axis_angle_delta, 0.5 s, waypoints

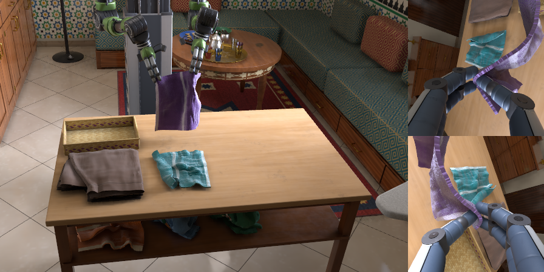R 507 -57 274, 74 20 -64, 67 -33 67, 0, tips 0 -7 147, 12 7 148, -12 7 148. L 538 92 314, 69 -32 -64, -70 -7 -71, 0, tips 0 9 146, 12 -5 148, -12 -6 147. Base. Camera 2193 -341 1036, -82 25 -52, 26 97 5

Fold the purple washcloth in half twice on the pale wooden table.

right position: 1.6 -0.3 1.7; rotation: -0.83 -0.19 0.52 11.0; gripper: 0.1; thumb: 0.0 1.2 -0.5; index: 0.0 -0.8 -0.4; middle: 0.0 -0.9 -0.3
left position: 0.7 0.6 -0.4; rotation: 0.75 -0.34 -0.57 20.3; thumb: 0.0 -0.8 -0.3; index: 0.0 0.9 -0.4; middle: 0.0 0.5 -0.2
